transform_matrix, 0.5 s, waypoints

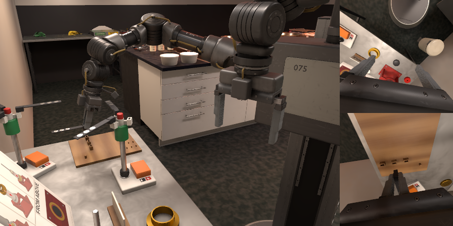R 448 -695 96, 27 -9 -96, 32 95 0, 13. L 452 -71 280, 0 0 -100, 0 100 0, 110. Base. Camera 927 131 522, -70 -60 -39, -65 76 0
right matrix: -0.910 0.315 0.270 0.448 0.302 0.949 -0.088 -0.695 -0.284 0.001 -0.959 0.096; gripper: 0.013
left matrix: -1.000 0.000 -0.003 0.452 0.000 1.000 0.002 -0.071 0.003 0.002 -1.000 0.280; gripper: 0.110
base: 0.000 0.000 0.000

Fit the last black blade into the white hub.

right matrix: -0.863 -0.438 0.253 0.456 -0.420 0.899 0.122 -0.631 -0.281 -0.001 -0.960 0.213; gripper: 0.000
left matrix: -1.000 0.000 -0.002 0.452 0.000 1.000 0.002 -0.070 0.002 0.002 -1.000 0.280
